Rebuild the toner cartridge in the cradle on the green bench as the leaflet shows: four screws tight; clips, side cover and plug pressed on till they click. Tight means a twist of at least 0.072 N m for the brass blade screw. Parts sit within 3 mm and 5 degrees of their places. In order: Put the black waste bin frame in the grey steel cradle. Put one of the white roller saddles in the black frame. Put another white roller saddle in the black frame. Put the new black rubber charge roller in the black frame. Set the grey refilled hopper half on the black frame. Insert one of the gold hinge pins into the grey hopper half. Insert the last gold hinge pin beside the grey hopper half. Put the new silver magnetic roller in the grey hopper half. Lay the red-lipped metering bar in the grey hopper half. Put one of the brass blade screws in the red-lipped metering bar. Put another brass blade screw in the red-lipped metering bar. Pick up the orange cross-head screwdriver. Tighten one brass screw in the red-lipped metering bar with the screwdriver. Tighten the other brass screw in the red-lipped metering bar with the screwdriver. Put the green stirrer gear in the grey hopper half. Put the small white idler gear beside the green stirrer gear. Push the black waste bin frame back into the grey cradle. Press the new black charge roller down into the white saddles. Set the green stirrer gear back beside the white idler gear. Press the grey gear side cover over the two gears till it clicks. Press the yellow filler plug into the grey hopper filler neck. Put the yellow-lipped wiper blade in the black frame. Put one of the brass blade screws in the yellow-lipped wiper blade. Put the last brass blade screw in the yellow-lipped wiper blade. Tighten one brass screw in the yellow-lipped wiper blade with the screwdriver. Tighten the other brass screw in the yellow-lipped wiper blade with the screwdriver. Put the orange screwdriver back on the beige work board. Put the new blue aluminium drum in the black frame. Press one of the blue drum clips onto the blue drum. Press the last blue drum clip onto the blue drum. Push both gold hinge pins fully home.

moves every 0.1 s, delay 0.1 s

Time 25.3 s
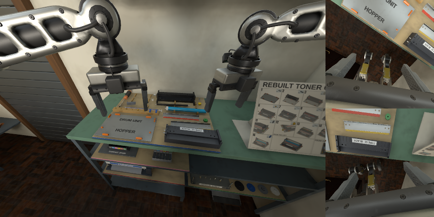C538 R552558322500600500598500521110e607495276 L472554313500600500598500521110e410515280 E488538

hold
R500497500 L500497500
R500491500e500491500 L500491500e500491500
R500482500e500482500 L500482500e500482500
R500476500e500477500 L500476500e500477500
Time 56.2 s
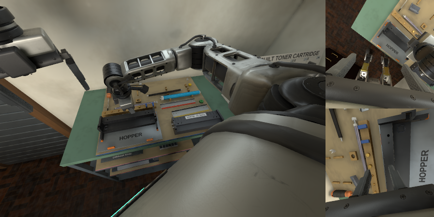C552 R467605337500598521537520409042e538541339 L438549295500600500579500561110e396510239 E462551

R544505542500481495500
R543505542500482495500
R544505542500482496500
R544504541500481496500
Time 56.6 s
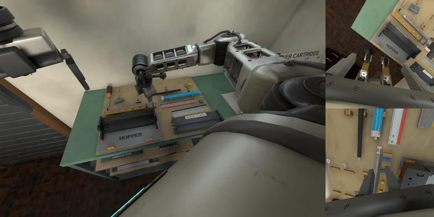C552 R486607355500598521561517423026e556538338 L438549295500600500579500561110e396510238 E462551

R544504542500481496500
R543505542500482496500
R544505542500482496500
R544505542500481496500
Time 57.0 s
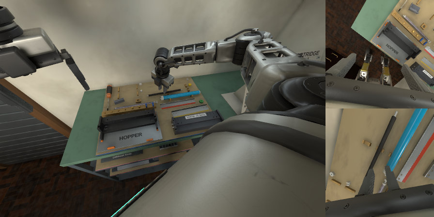C552 R505609373500598521580512442026e569537335 L438549295500600500579500561110e396510238 E462551

R543504542500481496500
R543504542500482495500e511496495
R543504542501482495500e505497498
R543504542501481496500
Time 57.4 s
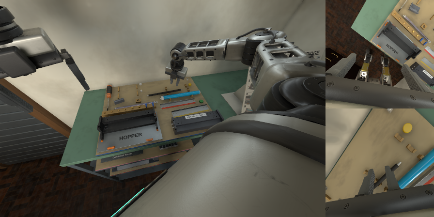C552 R523611391501598521594507465026e574536333 L438549295500600500579500561110e396510238 E462551

R544505541500481496500
R541504539500483496500
R535503534500485496500
R526503525500488497500
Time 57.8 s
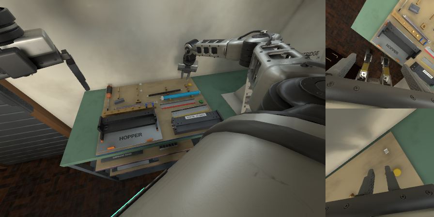C552 R541613407501598521599502490026e571538334 L438549295500600500579500561110e396510238 E462551

R516502517501492498500
R508501508501496499500
hold
hold
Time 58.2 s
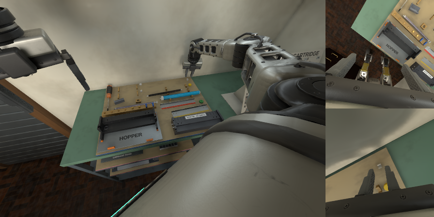C552 R545613412500598521600500497026e568540335 L438549295500600500579500561110e396510238 E462551

hold
R500503501504496500493
R500507502507492500500
R501512502510488501500
R501514502512487501500
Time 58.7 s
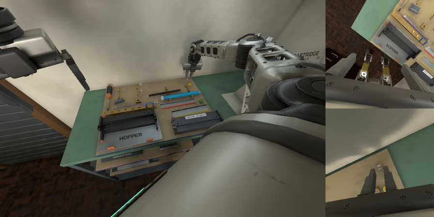C552 R545615412498596528600500505019e573540333 L438549295500600500579500561110e396510239 E462551

R501515502509491500500
R500513502504496500500
R499508502
R500503500500500500481
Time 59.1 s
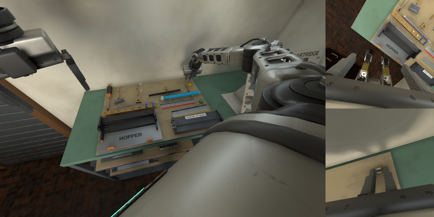C552 R546621413494593537599499516019e575542331 L438549295500600500579500561110e396510238 E462551

hold
R500500500
hold
hold
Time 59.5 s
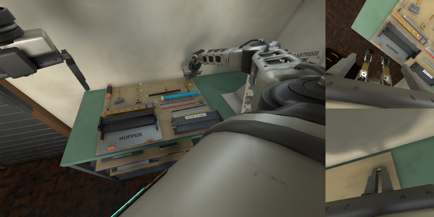C552 R545622413494593537599499516009e574542332 L438549295500600500579500561110e396510239 E462551

hold
R498492498
R494485494500501501500
R484483484500504501500
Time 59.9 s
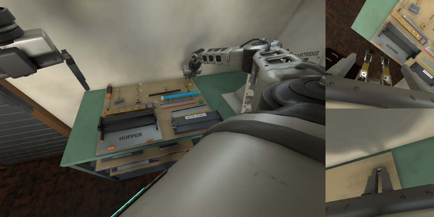C552 R544618412494592538599500515009e576540331 L438549295500600500579500561110e396510238 E462551

R474486474499507500500
R466487467499510499500
R465488466500510500500
R471497471500508500500
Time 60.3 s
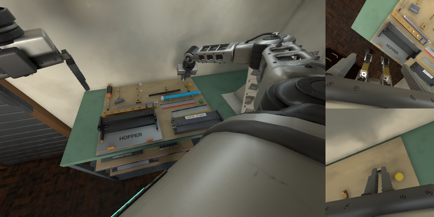C552 R531613399499593538600500503009e579537330 L438549295500600500579500561110e396510239 E462551

R479508479500506500500e493500504
R488516489
R496515497500501501500
R500510500
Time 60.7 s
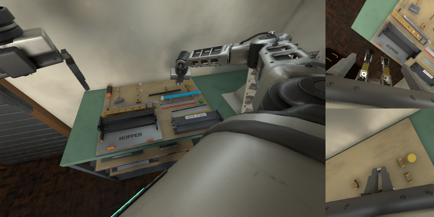C552 R526617394501592538600500498009e577538331 L438549295500600500579500561110e396510238 E462551

hold
hold
hold
R500501500
R500503499
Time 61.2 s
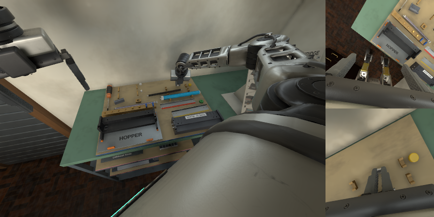C552 R526618394501592538600500498009e577538331 L438549295500600500579500561110e396510239 E462551

R500504499
R500505500
R500506500
R500506500
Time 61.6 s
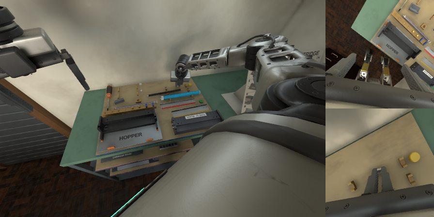C552 R526620394501593538600500498009e576539331 L438549295500600500579500561110e396510239 E462551

R500505500
R500503500
hold
hold
R500501500499500500510
